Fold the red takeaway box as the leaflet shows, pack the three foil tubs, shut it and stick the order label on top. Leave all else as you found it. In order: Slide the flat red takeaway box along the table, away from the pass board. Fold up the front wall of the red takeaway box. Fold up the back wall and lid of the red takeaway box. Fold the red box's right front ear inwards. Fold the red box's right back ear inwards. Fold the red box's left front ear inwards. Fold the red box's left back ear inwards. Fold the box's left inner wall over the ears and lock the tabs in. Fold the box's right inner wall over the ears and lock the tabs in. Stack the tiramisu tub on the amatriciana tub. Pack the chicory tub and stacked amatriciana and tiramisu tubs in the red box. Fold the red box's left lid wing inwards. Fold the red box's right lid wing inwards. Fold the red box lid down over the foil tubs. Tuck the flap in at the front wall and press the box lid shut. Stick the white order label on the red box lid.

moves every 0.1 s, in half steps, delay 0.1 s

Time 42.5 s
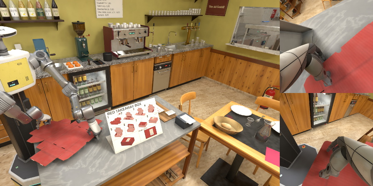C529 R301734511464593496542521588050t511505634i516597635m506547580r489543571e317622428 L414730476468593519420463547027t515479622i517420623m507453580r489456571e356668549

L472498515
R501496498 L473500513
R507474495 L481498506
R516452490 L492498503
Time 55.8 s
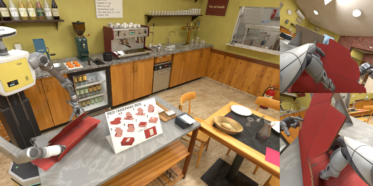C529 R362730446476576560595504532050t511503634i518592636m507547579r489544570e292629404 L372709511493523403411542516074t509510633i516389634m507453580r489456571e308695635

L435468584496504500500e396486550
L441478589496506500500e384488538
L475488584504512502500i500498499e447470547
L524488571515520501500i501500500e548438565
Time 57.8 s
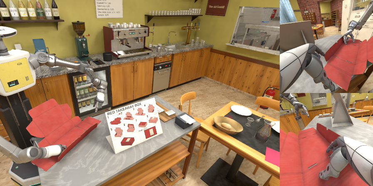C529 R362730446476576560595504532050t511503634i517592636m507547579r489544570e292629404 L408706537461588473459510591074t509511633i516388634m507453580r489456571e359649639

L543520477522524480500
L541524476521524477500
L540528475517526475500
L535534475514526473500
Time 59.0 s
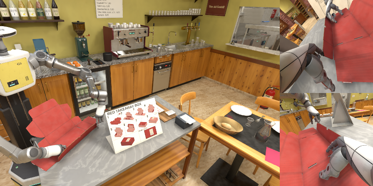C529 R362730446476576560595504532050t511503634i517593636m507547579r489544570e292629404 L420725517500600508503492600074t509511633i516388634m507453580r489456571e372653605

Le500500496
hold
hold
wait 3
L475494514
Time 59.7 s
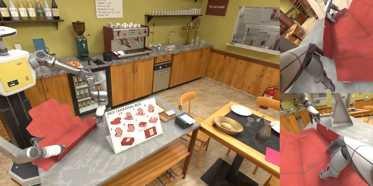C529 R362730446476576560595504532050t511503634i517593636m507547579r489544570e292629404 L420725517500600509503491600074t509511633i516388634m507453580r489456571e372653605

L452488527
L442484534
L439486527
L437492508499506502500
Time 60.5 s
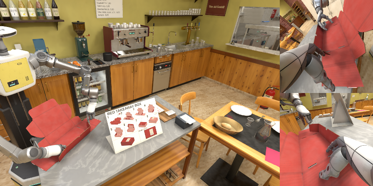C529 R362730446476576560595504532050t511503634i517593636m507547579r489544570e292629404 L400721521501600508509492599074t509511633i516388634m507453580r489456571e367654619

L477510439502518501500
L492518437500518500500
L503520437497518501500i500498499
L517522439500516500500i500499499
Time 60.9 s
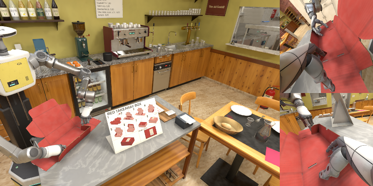C529 R362730446476576560595504532050t511503634i517593636m507547579r489544570e292629404 L395724509502600509522491597073t509511633i517390635m507453580r489456571e369657608

L523520447500510500500
L515512467i500501500
Li500501501
Li500503501
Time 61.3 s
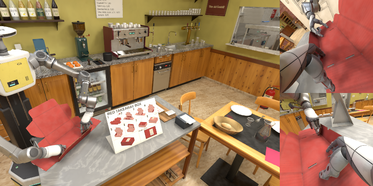C529 R362730446476576560595504532050t511503634i518593636m507547579r489544570e292629404 L398728498502600508530492595074t509511633i517389634m507453580r489456571e371658595

L496494507i500505501
L477478531500498500500i499505501
L461462563500496500500i499504501e497480581
L472466591i499503501
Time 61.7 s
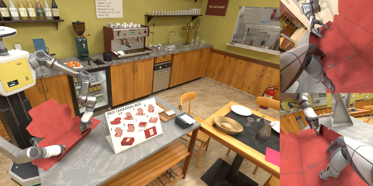C529 R362730446476576560595504532050t511503634i518593636m507547579r489544570e292629404 L396726501502600508529492595071t509511633i517395635m507453580r489456571e371657599

L491480605500500500500i500495499
L504492610502504501500i500492498
L503498609501506503500i500492498
L482500605501508503500
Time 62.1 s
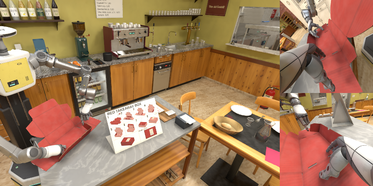C529 R362730446476576560595504532050t511504634i517593636m507547579r489544570e292629404 L393721522503600508529491595072t509511633i516392635m507453580r489456571e368652619

L458504600502510501500
L440508591500512500500
L431512575502512501500
L428518540502512501500
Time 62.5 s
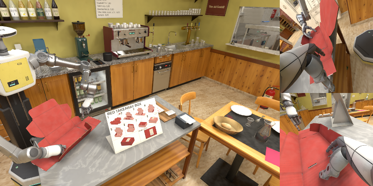C529 R362730446476576560595504532050t511503634i517593636m507547579r489544570e292629404 L386721543504600507536492593075t509511633i516388634m507453580r489456571e361646638

L434522502502512501500
L464520470504508502500
L499510454504504500500
L531492457503504499500
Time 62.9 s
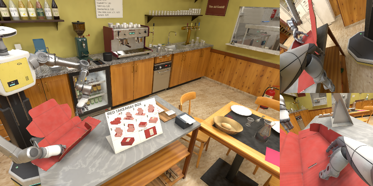C529 R362730446476576560595504532050t511504634i517593636m507547579r489544570e292629404 L374725546504600508543491590075t509511633i516388634m507453580r489456571e357648642

L546476467500504500500
L551472470500506500500
L551476466500508500500
L543482455500510500500
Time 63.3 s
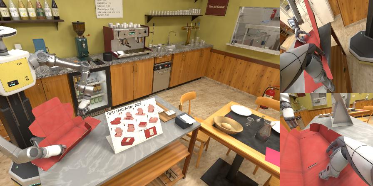C529 R362730446476576560595504532050t511503634i517593636m507547579r489544570e292629404 L382722538505599509546490588074t509511633i517388634m507453580r489456571e363649633

L533488445500510500500
L518492438500510500500
L505492433500510500500e525504434
L488494436500508500500e518504442
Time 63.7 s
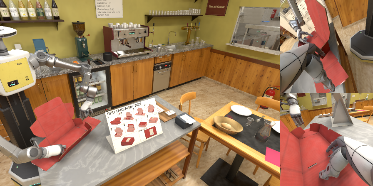C529 R362730446476576560595504532050t511503634i517593636m507547579r489544570e292629404 L389720527505600509553490584074t509511633i517388634m507453580r489456571e369649620

L473498439499508497500
L459510448499508497500i499501500
L456518455500506500500
L450528466i500502500
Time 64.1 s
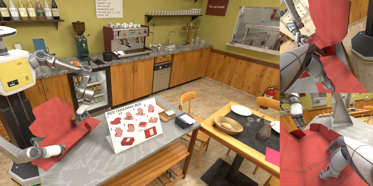C529 R362730446476576560595504532050t511503634i517593636m507547579r489544570e292629404 L384720514506599508558490581074t509511633i516389634m507453580r489456571e371651610

L450530475i500501500
L468520488i501502500
L487508498i501502501
Li501503501
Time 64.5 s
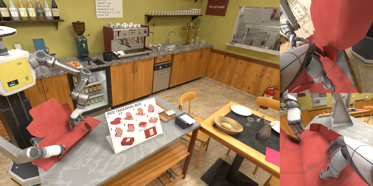C529 R362730446476576560595504532050t511503634i517593636m507547579r489544570e292629404 L375725509506599509559490580072t509511633i516392635m507453580r489456571e370656606

L504496497i501504501
L527476478497498501500i501504501
L546454454494492504500i500503501
L539450432491486504500i500498500
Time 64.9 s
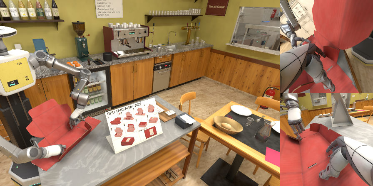C529 R362730446476576560595504532050t511503634i517593636m507547579r489544570e292629404 L377723507506600508559491580070t509511633i517397636m507453580r489456571e371656605

L517460419490482506500i499492498
L493488413488480505500i500491498
L478518419488480505500
L481522450491486504500
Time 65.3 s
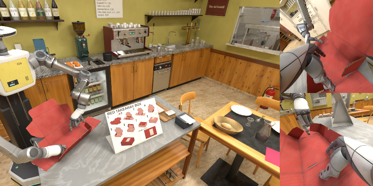C529 R362730446476576560595504532050t511503634i518593636m507547579r489544570e292629404 L381716490500600501549499587073t509511633i516391635m507453580r489456571e372656594

hold
hold
hold
hold
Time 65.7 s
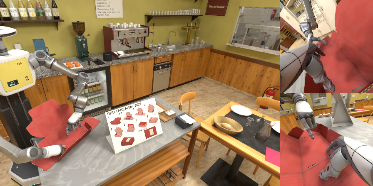C529 R362730446476576560595504532050t511503634i518593636m507547579r489544570e292629404 L379719484498600497543503590074t509511633i517388634m507453580r489456571e370660590

hold
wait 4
R475488474491494495500i499505500 L496534495
R455464443481488493500t499496500i498510500m500500501 L494566490
R459454425474484489500t498489500i499512500r500499501e462442465 L493566492
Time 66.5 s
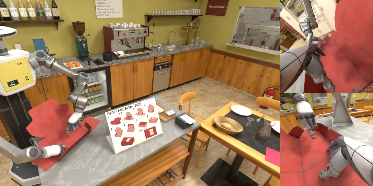C529 R360730444476578558594505533051t511504634i517596636m507547579r489544570e291627403 L379721484498600497543503590074t509511633i517388634m507453580r489456571e369661590

R468460423471482487500t498487499i500513498m500500501e469456473 L494546499
R478472424469482486500m500500501r500500501e473470482 L496524503e497506489
R489480425469482486500e481478488 Lt500498501
R499488428471484487500t500498500
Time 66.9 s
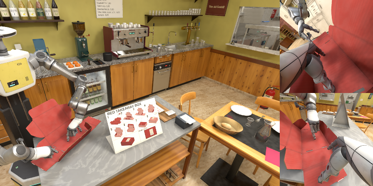C529 R353723427477590538590505543070t509492633i516608635m507547580r489543571e282616396 L378731482499600498543502590076t508513632i517388634m507453580r489456571e367665587

R509492435471484487500 Lt501496501
R527494447471482487500
R550498456470480485500 Li499500500
R561502468472480484500 Lt500496502
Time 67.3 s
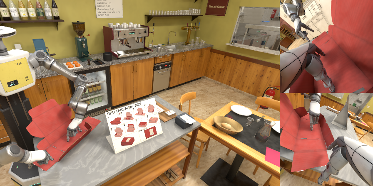C529 R356721411483598515585506553071t509490633i516607636m507547580r489544572e281613395 L378731482499600498543502590075t509512632i517388634m507453580r489456571e367664587

R560508484474482485500 Li499500500
R546516528483484489500
R526520567491488495500
R490506564 Lt501495501
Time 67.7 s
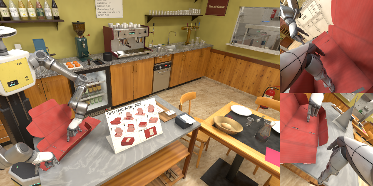C529 R368724407493600496577508563071t509490633i516607636m507547580r489544572e288616399 L378731482499600498543502590075t509511632i516387634m507453580r489456571e367664587

R457490541i500505498
R441484528501498498500i500506498
R443484532i500507498
R456488543502494501500i501507498 Li500501500
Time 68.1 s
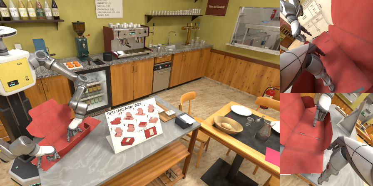C529 R362723418494600494576509565072t509490633i516608635m507547580r489544572e285612397 L378731482499600498543502590074t509510632i516387634m507453580r489456571e367664587

R472492555501488503500i501506498 Lt500499500
R490494564500486500500 Lt500501499
R504494567500486500500 Lt499503499
R520498562500484500500i501501500 Lt499504499
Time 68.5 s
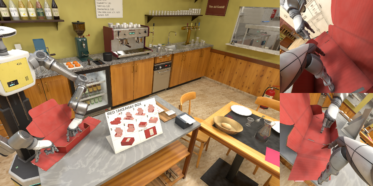C529 R356722428494600494571508570075t509490633i516614633m507547580r489544572e284608396 L378731482499600498543502590075t509511631i516387634m507453580r489456571e367664587

R534504556502482501500
R544512545502480501500i501500500 Li501501500
R551520537500482500500 Lt500502499
R555524528498486499500 Lt500501499i501502500
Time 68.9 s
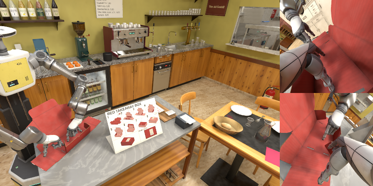C529 R362723439495600494562508578074t509490633i517613634m507547580r489544572e293610402 L378731482499600498543502590076t508513631i516388634m507453580r489456571e367665587

R552522522500490500500i499501500 Li501503501
R532514512 Li501505502
Lt499502500i500507503
R500498500498500499500i499500500 Li500509503
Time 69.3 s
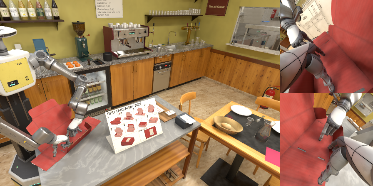C529 R372727443495600494555508583074t509490633i517613634m507547580r489544572e302617410 L378731482499600498543502590076t509512631i517388634m507453580r489456571e367665587

Li500510502
Lt500501499
hold
hold
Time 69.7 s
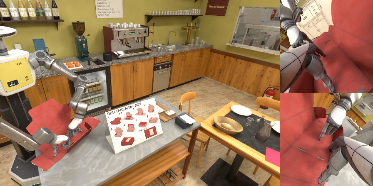C529 R372727443495600493555509583074t509490633i516613634m507547580r489544572e302616410 L378731482499600497543503590075t508514631i516392635m507453580r489456571e367665587

Li501508502
R477488502500502500500 Lt500501500i501509502
R438470498500506500500i500499500 Li501510502
R415464481
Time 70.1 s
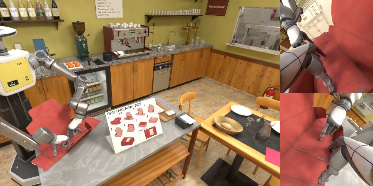C529 R371727443495600493555509583074t509490633i516613634m507547580r489544572e301615409 L378731482498600497543504590075t508513631i517392635m507453580r489456571e367665587

R414474454500500500500
R419486434i500501500
R421494426502496501500
R416498437501492503500
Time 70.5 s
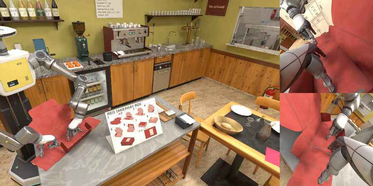C529 R353721435496600493557508582074t509490633i516612634m507547580r489544572e286607398 L378731482499600497543504590074t508513631i517394636m507453580r489456571e367665587

R403502457499490502500
R396506479499490502500 Li500508502
R393508495499488502500
R409514516499486502500
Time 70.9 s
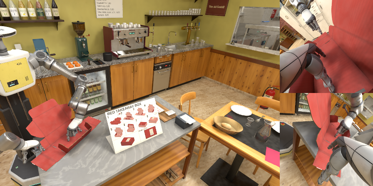C529 R333721425496600493552508585074t509490633i516612634m507547580r489544572e269606390 L378731482498600497543504590074t508514631i517394636m507453580r489456571e367665587

R434520541499486502500
R472522551499490502500
R516516544499494502500
R543504522498496504500
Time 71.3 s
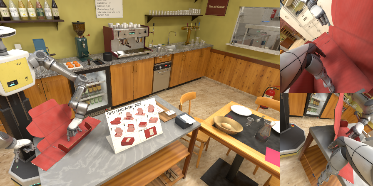C529 R319725431497600491544509590074t509490633i516612634m507547580r489544572e263607388 L378731482498600496543504590074t508514631i516395636m507453580r489456571e367665587

R553484498499496502500 Li501507501
R554472483500496500500
R556470479500494500500
R559476490500492500500
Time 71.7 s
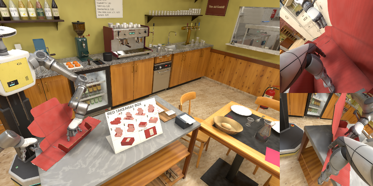C529 R329724432496600491541510591074t509490633i517612634m507547580r489544572e272606391 L378731482498600497543504590074t508514631i517394636m507453580r489456571e367665587

R563484503500490500500
R562490518498490499500 Li500508502
R558492532498490499500
R549492545500490500500
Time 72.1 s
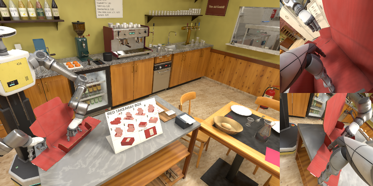C529 R342720431496599491534510594073t509490633i517612634m507547580r489544572e281605395 L378731482498600496543504590074t508514631i517394636m507453580r489456571e367665587

R537494555500492500500
R523500561498492499500 Li501507501
R512510564498492499500
R503520564 Li501506501
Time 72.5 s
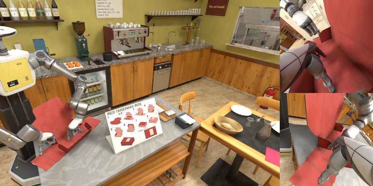C529 R350720441497599490527510596073t509490633i516611635m507547580r489544572e291606401 L378731482498600496543504590074t508514631i516395636m507453580r489456571e367665587

R491528561i500502499
R488524546
R493512523 Li500507502
Li500508502
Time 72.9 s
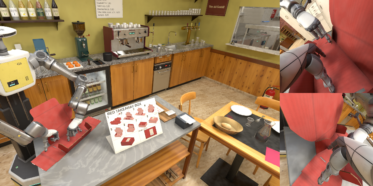C529 R350725453497599490526511596072t509490633i516610635m507547580r489544572e297609405 L378731482498600497543504590074t508514631i517394636m507453580r489456571e367665587

Ri500505498
Ri500506498 Li500507501
R500498500500498500500i500507498 L501510507i500506501
Li500505501
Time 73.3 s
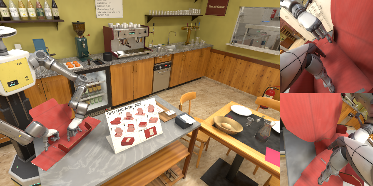C529 R350725454497599490526511596072t509490633i516609635m507547580r489544572e297609405 L378731482498600497543504590074t508513631i516395636m507453580r489456571e367665587

Ri500505498
Ri500502499
R507490495502502501500t501505501i500492502 Li501505501
R523468478504502500500t501509501i500487503 Li501504501
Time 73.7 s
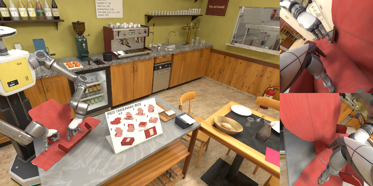C529 R350725454498599490525510596075t509490633i516615633m507547580r489544572e297609405 L378731482498600497543504590074t508513631i516394636m507453580r489456571e367665587

R530450464505504498500t502511501i501485502
R526444457506504496500t502510500i501487501
R516444455508506497500t502509499i500489497
R504446453508508497500t502509495i500490493 Li500504501
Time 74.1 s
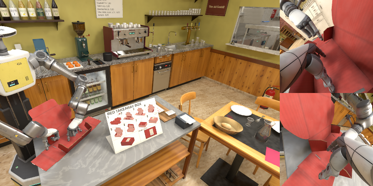C529 R355716447499600494527506596055t511502634i517598636m507547580r489544572e293606403 L378731482499600497543504590074t508513631i517394636m507453580r489456571e367665587

R492462449508508497500t502510492i499490490 Li500503500
R483486446511510497500t503510490i500496495
R475508444513512496500t501505495i500496495
R474518446513512496500t501503496
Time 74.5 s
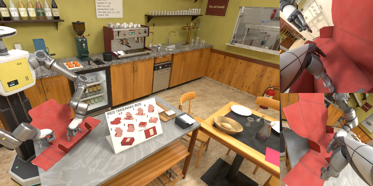C529 R354708436501600501533499594035t513515626i516585627m507547580r489544572e283604396 L378731482499600497543504590074t508513631i516394635m507453580r489456571e367665587

R474524449512510495500t500503502i501494499m500500499r500500499e459536479 Li500504501
R476528454511510497500t500498502i500500499m499500500 Li500505502
R481530463508508497500t500501499m500500501 Li500506502
R486534470505504498500t500506499i500494498m500500499r500500499
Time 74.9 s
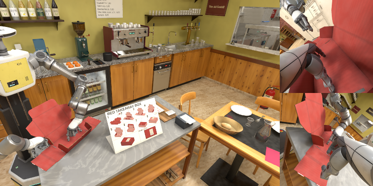C529 R348713425504599510541489591030t514518625i517581625m507547580r489544571e273611391 L378731482499600497543504590074t508513631i516394636m507453580r489456571e367665587

R489540478503502499500t500500499i499501500m501500500r500500501
R492542485501502498500t500500498i500502500r500500501 Li501504501
R492542489t500498498m500500501 Li501503500
R493540492i500501500 Li501502500
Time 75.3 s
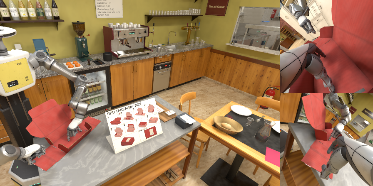C529 R346722420506599513543485589029t514519624i516582624m507547580r489544571e270619391 L378731482498600496543504590074t508514631i516395636m507453580r489456571e367665587

R498538495
R501534498
R499526502 Li500503501
R498510504 Li500504501
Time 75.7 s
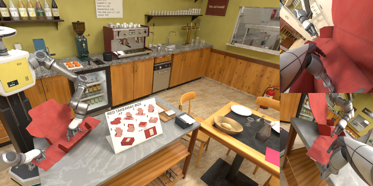C529 R345730418506599513543485589030t514519622i516583624m507547580r489544571e271626392 L378731482499600497543504590074t508513631i517394636m507453580r489456571e367665587

hold
hold
Li500505501
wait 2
R501498503
Li500506501
hold
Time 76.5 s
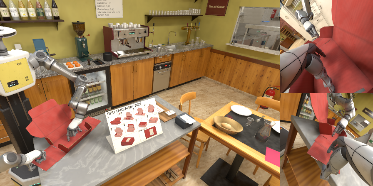C529 R345732418506599513543486589030t514519622i516583624m507547580r489544571e271627392 L378731482498600497543504590074t508513631i516394636m507453580r489456571e367665587

hold
R479500510509500496500 L501512507
R459500515517500493500 L501514507i501507502
R452502516521500490500
R461506516518500491500 Li501508502
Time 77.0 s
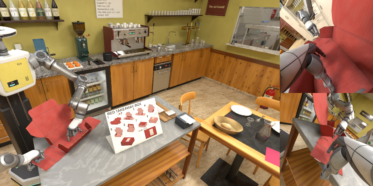C529 R341732420509598519542479588030t514519622i516583624m507547580r489544572e267629391 L378731482498600496543504590074t508514631i516394636m507453580r489456571e367665587

R480512517512500495500
R498516517505500498500 Li501506501
R510510521503500499500
R511500523 Li500505501
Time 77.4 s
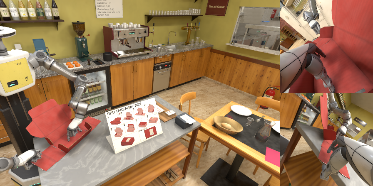C529 R336734423513595528541469586030t514519622i516583624m507547580r489544572e261634390 L378731482498600496543504590074t508514631i517395636m507453580r489456571e367665587

R507478517
R504460509497500501500
R508454506
R517456506500500500500
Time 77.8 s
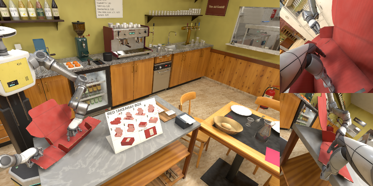C529 R338731427513595528541469586030t514518622i516583624m507547580r489544572e262632390 L378731482498600496543504590074t508514631i516395636m507453580r489456571e367665587

R525458508503500499500 Li501504501
R530462511506500496500e521486504
R534468517506500496500
R535474520505500498500
